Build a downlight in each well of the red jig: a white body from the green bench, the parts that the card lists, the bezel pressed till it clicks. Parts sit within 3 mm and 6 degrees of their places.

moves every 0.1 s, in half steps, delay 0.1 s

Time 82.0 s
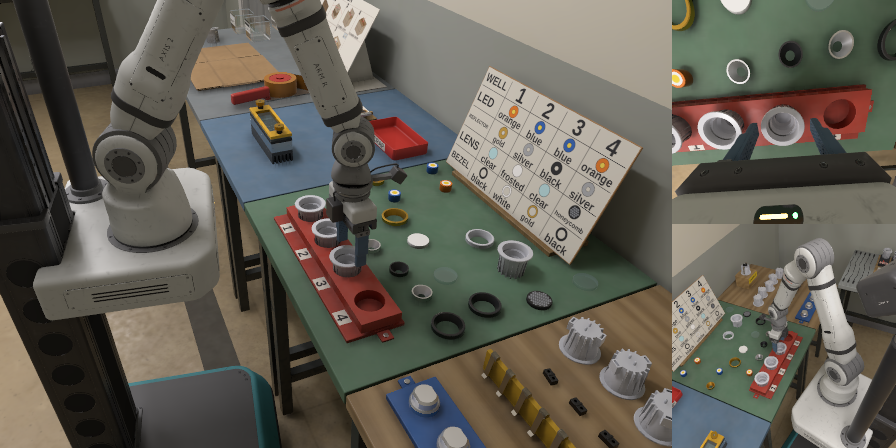C536 R510664459500600500539500408074e465524460

R597474507
R606478508
R608484508
R606488508
R606492508
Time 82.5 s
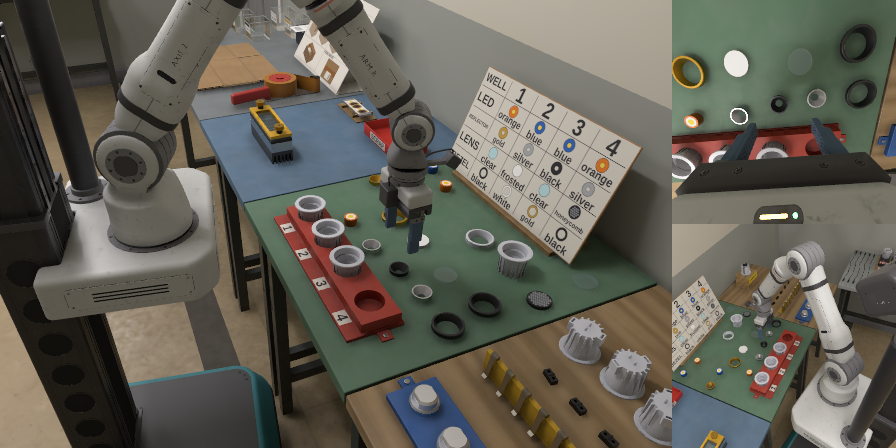C536 R535659461499600500539500408078e472529461

R608496508
R608498508
R608500508
R608502508499500498500
R606508508
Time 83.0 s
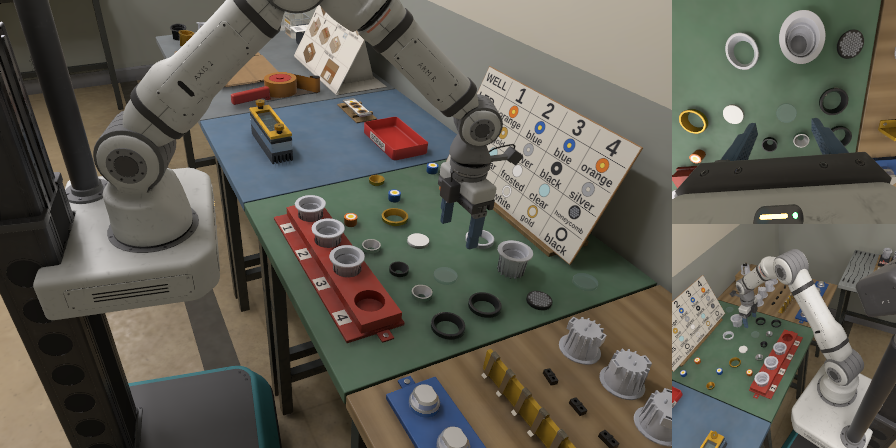C536 R565658464499600500539500408078e490544463

R604512509
R597518507
R587524507
R560526503
R535524503
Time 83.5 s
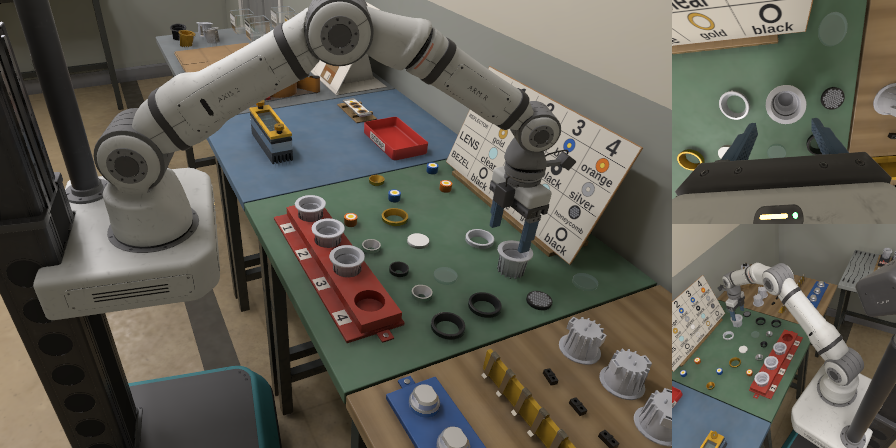C536 R587663465499600500539500408078e502560464

R513514500
R503506501
hold
hold
hold
R503514501
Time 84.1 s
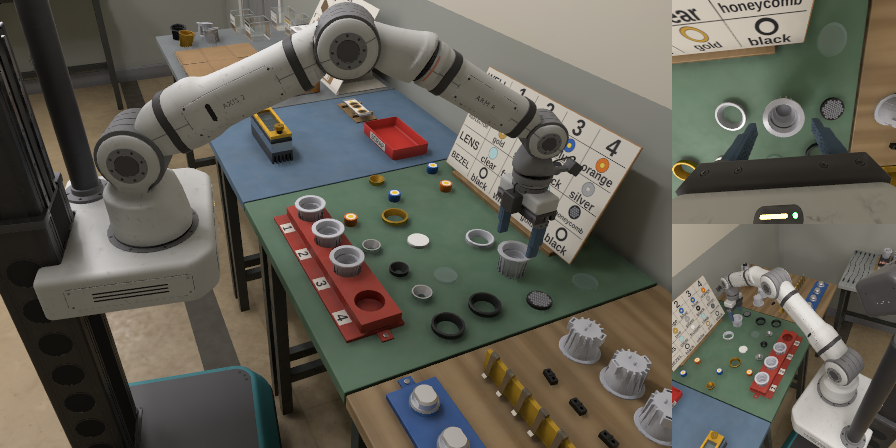C536 R590665466500600500539500408078e506566464

R503530503
R503538503
R501530502500500500483
R500518500
hold
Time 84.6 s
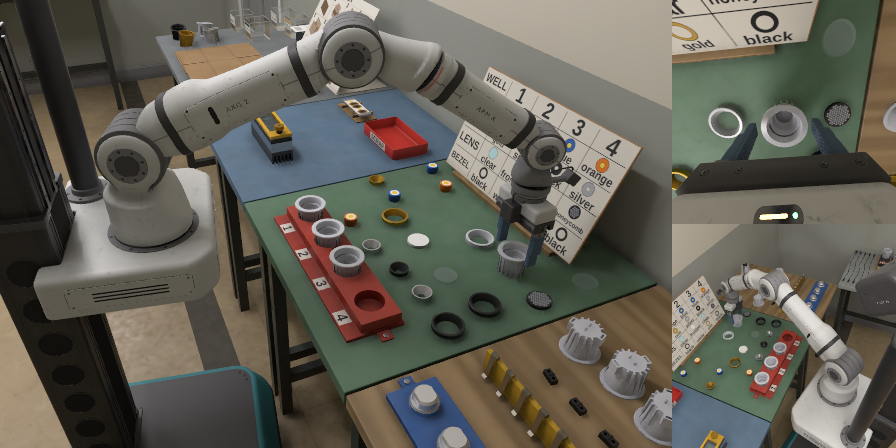C536 R590672466500600500539500408078e507570464

hold
hold
hold
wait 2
R491486497
R478472491
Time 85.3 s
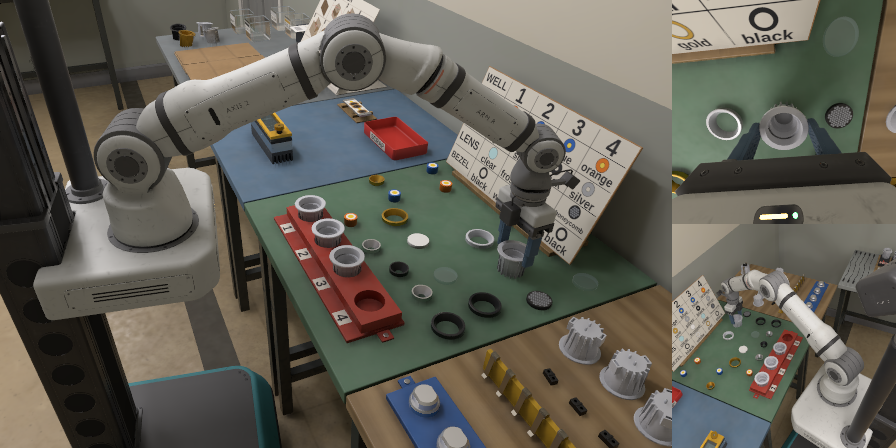C536 R590673466500600500539500408066e508570464

R453460480
R429458471
R412460464
R402464459
R399470458
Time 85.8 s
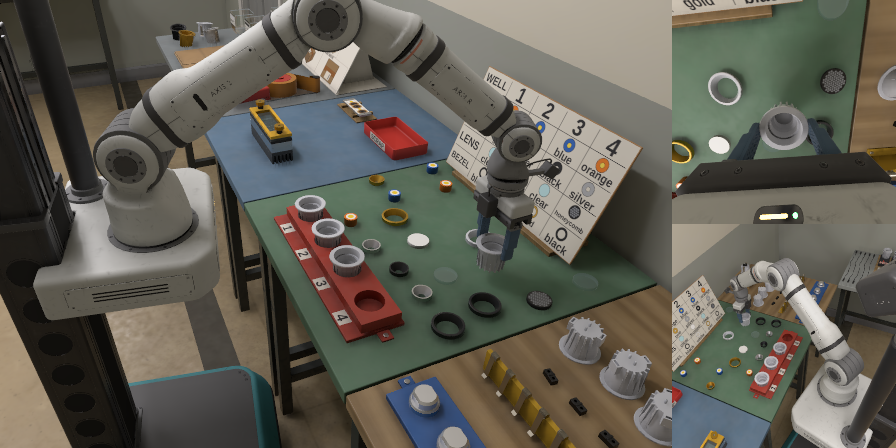C536 R575663460501600500539500408066e498554461

R397474459
R397478459
R397480459
R397484459
R397488457
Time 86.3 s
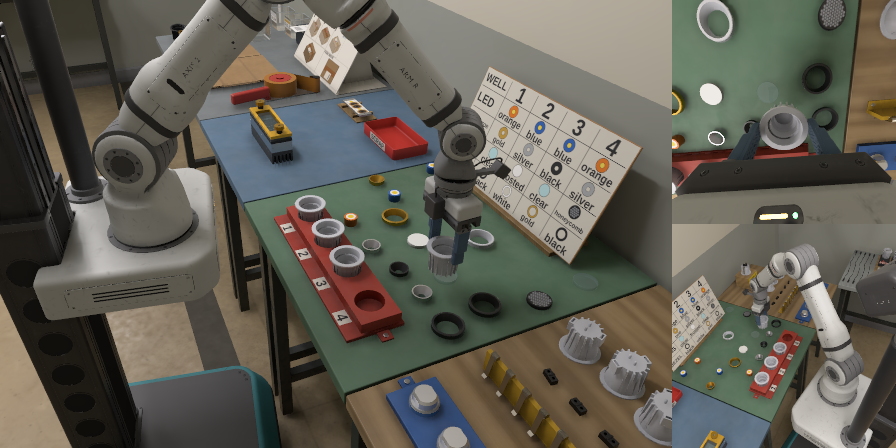C536 R549657449501600500539500408066e482536456

R397492457
R397496459
R402504461
R414512466
R440520474
